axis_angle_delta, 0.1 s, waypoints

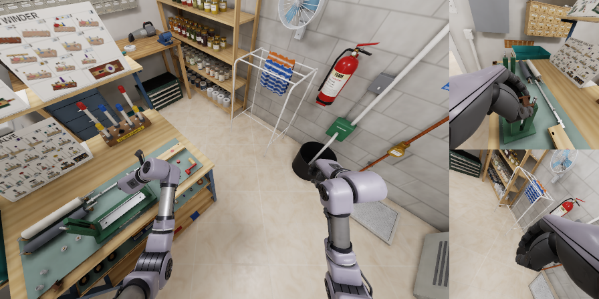R 490 -356 291, 5 -2 -100, 99 -14 5, 16, tips 15 31 124, 22 63 125, 5 62 125, -11 40 66, -27 38 59. L 512 425 227, 46 46 -76, 70 -71 0, 23, tips 15 -28 124, 22 -66 125, 5 -67 125, -12 -43 56, -28 -40 51. Base. Head 0 55. Camera 232 0 852, 57 0 -82, 0 -100 0

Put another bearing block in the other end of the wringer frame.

right position: 0.0 0.0 0.0; rotation: 0.01 0.63 -0.78 0.7; gripper: 1.6; thumb: 0.0 0.0 0.0; index: 0.0 0.0 0.0; middle: 0.0 0.1 0.1; ring: 0.0 0.0 0.0; little: 0.0 0.0 0.0
left position: 0.1 -0.2 -0.4; rotation: 0.35 0.62 -0.71 0.7; gripper: 0.8; thumb: 0.1 -0.9 -0.2; index: 0.0 0.6 -0.1; middle: 0.0 0.3 -0.1; ring: 0.0 0.0 0.0; little: 0.0 0.0 0.0
base: 0.0 0.1 0.0
head: 0.2 0.0
